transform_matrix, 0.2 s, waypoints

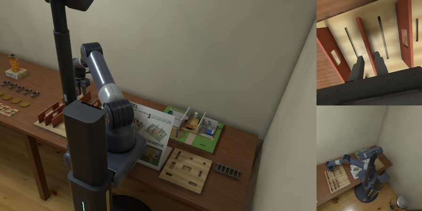R 412 507 86, 0 0 -100, 1 -100 0, 26. Base. Camera -732 -497 1062, 76 30 -57, 42 -90 8
matrix: 1.000 0.014 0.000 0.412 0.014 -1.000 0.000 0.507 0.000 0.000 -1.000 0.086; gripper: 0.026
base: 0.000 0.000 0.000

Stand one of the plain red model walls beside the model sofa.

matrix: 1.000 0.004 0.002 0.412 0.004 -1.000 0.001 0.507 0.002 -0.001 -1.000 0.071; gripper: 0.016
base: 0.001 0.001 -0.001
